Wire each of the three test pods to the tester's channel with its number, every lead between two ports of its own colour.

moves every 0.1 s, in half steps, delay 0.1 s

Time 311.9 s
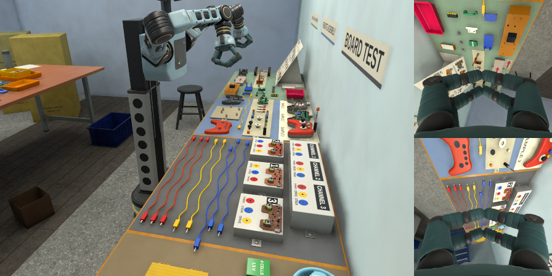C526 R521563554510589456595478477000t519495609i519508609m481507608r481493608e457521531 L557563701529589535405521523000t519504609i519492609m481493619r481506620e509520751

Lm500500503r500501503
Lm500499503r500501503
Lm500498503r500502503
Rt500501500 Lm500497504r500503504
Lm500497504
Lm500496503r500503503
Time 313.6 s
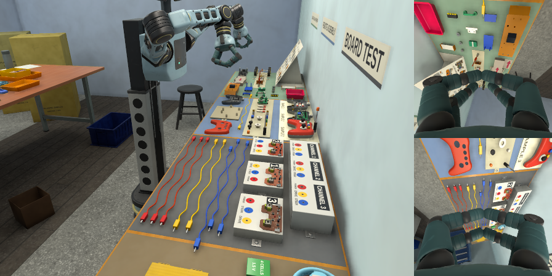C526 R521563554510589456595478477000t519495608i519508608m481506611r481494611e457521531 L557563700529589535405521523000t519504609i519492609m481483631r481517631e509520751

Rt500502500i500497499m500494502r500506502
Rm500494502r500505502
Rm500495502r500504502
Rt500502499m500497503r500503503
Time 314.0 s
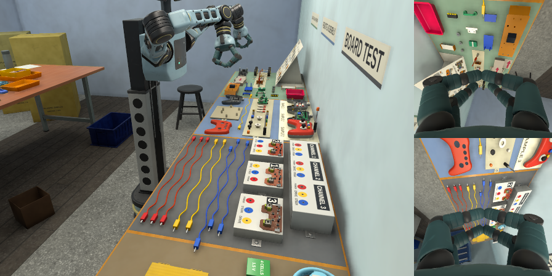C526 R521563554510589456595478477000t519496609i519508609m481506617r481494617e457521531 L557563700529589535405521523000t519504609i519492609m481483631r481517631e509520751

Rm500499503r500502503
Rm500500503r500501503
Rm500501503r500500503
Rm500501503r500499503
Rm500502504r500498504
Rm500502504r500497504
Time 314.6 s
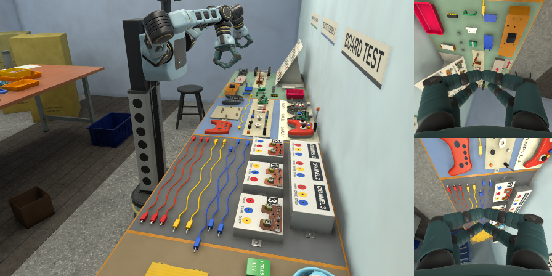C526 R521563554510589456595478477000t519496609i519508609m481508624r481492624e457521531 L557563700529589535405521523000t519504609i519492609m481483631r481517631e509520751

Rm500503504r500496504
Rm500504504r500496504
Rm500505504r500495504
Rm500505503r500495503
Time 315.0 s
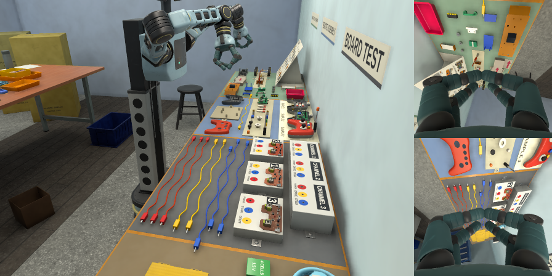C526 R521563554510589456595478477000t519496609i519508609m481513629r481487629e457521531 L557563700529589535405521523000t519504609i519492609m481483631r481517631e509520751

Rm500504503r500496503
hold
Rm500502501
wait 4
E508502
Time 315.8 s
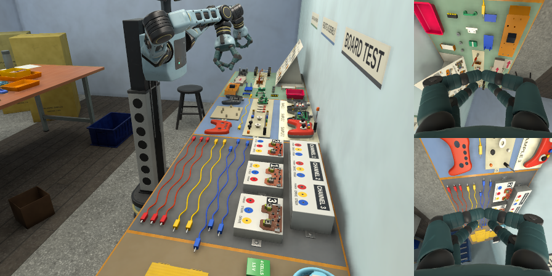C526 R521563554510589456595478477000t519496609i519508609m481517631r481483632e457521531 L557563700529589535405521523000t519504609i519492609m481483631r481517631e509520751

E531508
E564516
E597524
L499498502 E621530
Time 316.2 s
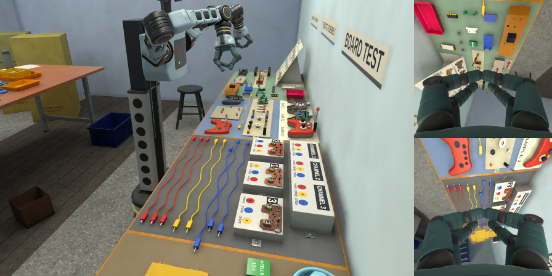C526 R521563554510589456595478477000t519496609i519508609m481517631r481483632e457521531 L557563700529589535405521523000t519504609i519492609m481483631r481517631e509520751

E631532
E624530
E601525
E565516
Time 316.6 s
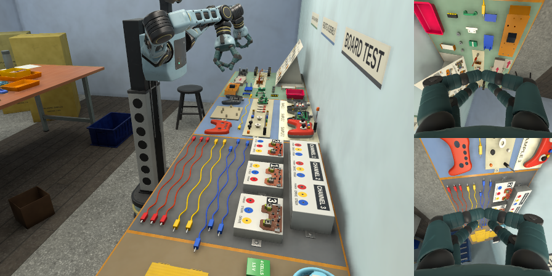C526 R521563555510589456595478477000t519496609i519508609m481517631r481483632e457521531 L557563700529589535405521523000t519504609i519492609m481483631r481517631e509520751

hold
hold
hold
hold
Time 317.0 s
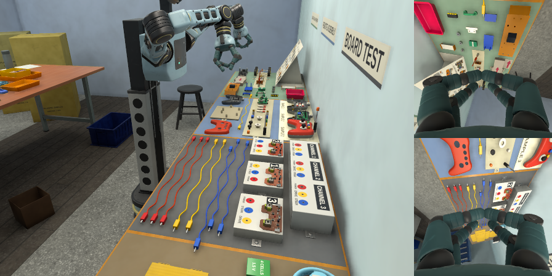C526 R521563554510589456595478477000t519496609i519508609m481517631r481483632e457521531 L557563700529589535405521523000t519504609i519492609m481483631r481517631e509520751

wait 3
R498504500 L498504500
R498514500e502516500 L498514500e501514498
R498530500e502530500 L498530500e501530498
R498544500e500544500 L498544500e502544500
R498556500e502552500 L498556500e502552500
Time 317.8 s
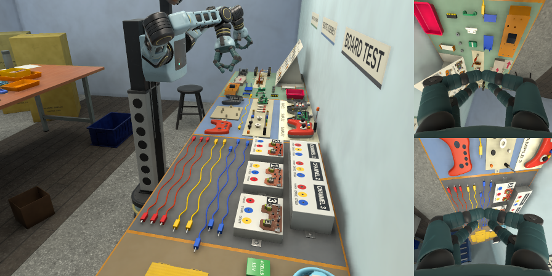C526 R521566554510589456595478477000t519496609i519508609m481517631r481483632e457525531 L557566700529589535405521523000t519504609i519492609m481483631r481517631e509524751

R498558500e502554500 L498560500e502554500
R498556500e502554500 L496556501e502554500
R498552500e500552500 L496552501e502552500
R496550501e500552500 L496550501e502552500
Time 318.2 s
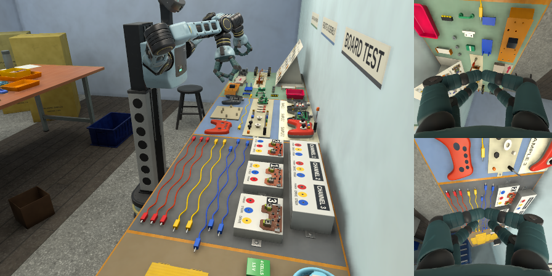C526 R522576554510589456595478477000t519496609i519508609m481517631r481483632e457534531 L557576700529589535405522523000t519504609i519492609m481483631r481517631e509534751

R496550501e500552500 L498552500e501552498
R498550500e502552501 L498552500e501552498
R498552500e502552501 L498550500e501552498
R498550500e502552501 L498548500e501552498
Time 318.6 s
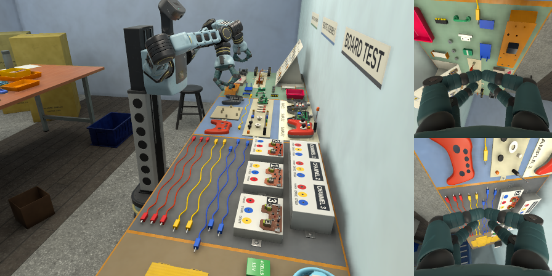C526 R521585554510589456595478477000t519496609i519508609m481517631r481483632e457543531 L557586700529589535405522523000t519504609i519492609m481483631r481517631e509543751

R498552500e502552501 L498550500e501552498
R498550500e502552501 L498550500e501552498
R498552500e502552500 L498552500e501552498
R498550500e502550500 L498550500e501550498
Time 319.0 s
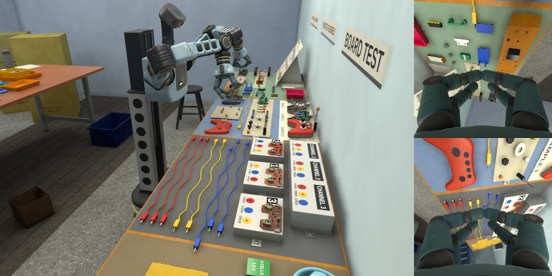C526 R521594554510589456595478477000t519496609i519508609m481517631r481483632e457552531 L557594700529589535405521523000t519504609i519492609m481483631r481517631e509552751

R498544500e500548502 L498546500e500548498
R498534500e501542504 L498534500e499544496
Re501528504 L498520500
hold
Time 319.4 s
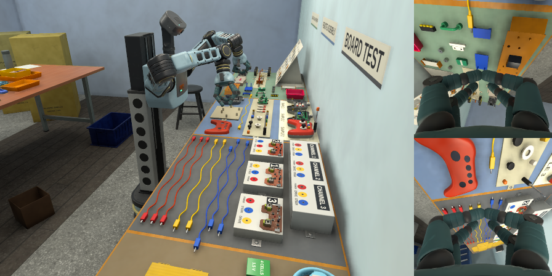C526 R521601554510589456595478477000t519496609i519508609m481517631r481483632e457558531 L557601700529589535405521523000t519504609i519492609m481483631r481517631e509558751

hold
hold
R507510504503498503500 L504508493499500502500
R518520508506498507500 L514518482498500509500
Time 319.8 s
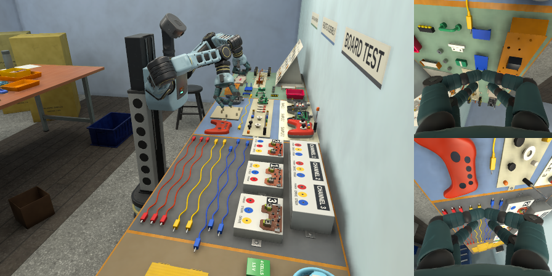C526 R522602555509589456595479477000t519496609i519508609m481517631r481483632e457560531 L557602700529589535405521523000t519504609i519492609m481483631r481517631e509560750

R537536516509496512500 L531534466495498515500
R553548522512494518500 L544548452495498522500
R562554528515492521500 L552556442494498526500
R565554530517490521500 L553554440494498526500
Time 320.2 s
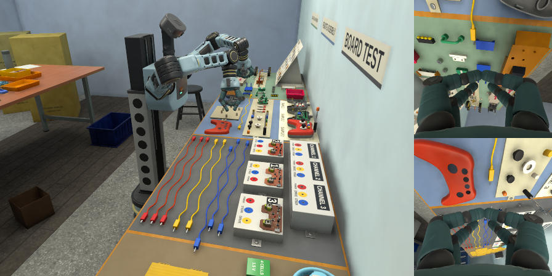C526 R530610558501593462597490479000t519496609i519508609m481517631r481483632e466560534 L563610693517593533403510522000t519504609i519492609m481483631r481517631e517559742

R549548525514492517500 L542548453495500522500
R532540515511494512500 L525538469495500515500
R514524509 L511524485
hold
